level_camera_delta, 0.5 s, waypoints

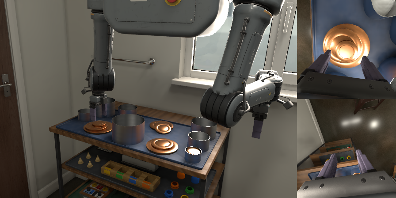R 438 388 870, 0 100 -1, -48 -1 -88, 55. L -260 497 1268, 0 100 0, 46 0 89, 85. Base. Camera 576, 1 29 96, 100 -3 0

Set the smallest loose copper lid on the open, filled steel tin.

R500500500 L500535500
